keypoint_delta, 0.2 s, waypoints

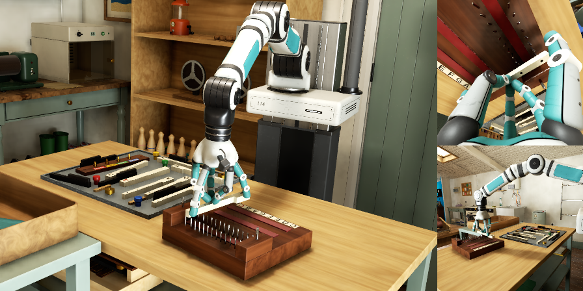R 9 456 1189, -3 100 3, -72 -4 69, 3, tips 0 -8 144, 89 -29 145, 6 8 144, -6 8 144, -90 -29 145. Base. Camera 1358, 1 26 96, 100 -5 0

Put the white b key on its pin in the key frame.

R500504499504500498496500506t500523482i501500500m487483485r512483485l500499500 B500499500
